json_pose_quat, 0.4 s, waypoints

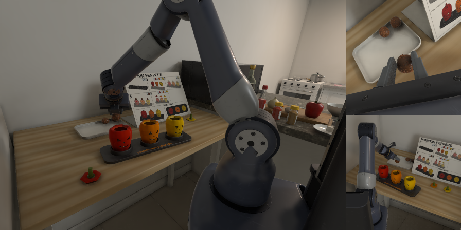R 599 -158 983, 43 -57 -70, -79 -61 0, 31. Base. Camera 117 431 1237, 32 -89 -33, -93 -35 5
{"arm": {"position": [0.599, -0.158, 0.983], "rotation": [0.173, 0.826, -0.408, 0.347], "gripper": 0.031}, "base": [0.000, 0.000, 0.000]}

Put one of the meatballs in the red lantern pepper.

{"arm": {"position": [0.512, -0.069, 1.026], "rotation": [0.130, 0.870, -0.309, 0.363], "gripper": 0.027}}
